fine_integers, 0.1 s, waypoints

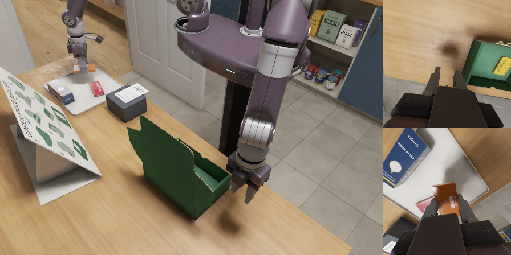R 328 -564 903, 0 -1 -100, -57 -82 1, 49. L 417 330 956, 0 0 -100, -1 -100 0, 34. Base. Camera 864 532 1617, -55 -48 -68, -68 73 3
32789,-56413,90275,29919,-9292,53,4898,41735,32971,95579,-31370,128,21,3394,0,0,0

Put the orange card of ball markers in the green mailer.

34084,-48275,93857,30409,-8139,-108,3994,41772,32909,95596,-31473,249,-74,3394,-1,12,0
